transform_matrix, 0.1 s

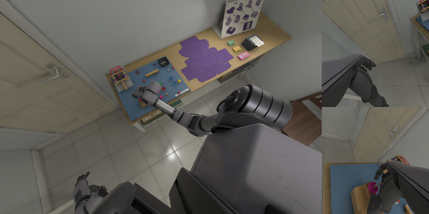R 481 -253 920, 0 0 -100, 98 19 0, 24, tips 15 19 108, 23 74 110, 5 43 74, -11 40 66, -27 37 59. L 390 290 1015, 0 0 -100, -100 0 0, 96, tips 15 12 123, 26 -105 124, 5 -106 125, -16 -106 122, -40 -102 103. Base. Camera 187 -45 1710, 16 -27 -95, -86 -51 0
right matrix: -0.192 0.981 0.002 0.481 0.981 0.192 0.000 -0.253 -0.001 0.002 -1.000 0.920; gripper: 0.024; thumb: 0.015 0.019 0.108; index: 0.023 0.074 0.110; middle: 0.005 0.043 0.074; ring: -0.011 0.040 0.066; little: -0.027 0.037 0.059
left matrix: 0.000 -1.000 0.000 0.390 -1.000 0.000 0.000 0.290 0.000 0.000 -1.000 1.015; gripper: 0.096; thumb: 0.015 0.012 0.123; index: 0.026 -0.105 0.124; middle: 0.005 -0.106 0.125; ring: -0.016 -0.106 0.122; little: -0.040 -0.102 0.103
base: 0.000 0.000 0.000

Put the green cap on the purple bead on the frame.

right matrix: -0.192 0.981 0.002 0.481 0.981 0.192 -0.001 -0.253 -0.001 0.002 -1.000 0.926; thumb: 0.015 0.019 0.109; index: 0.024 0.074 0.110; little: -0.027 0.038 0.059
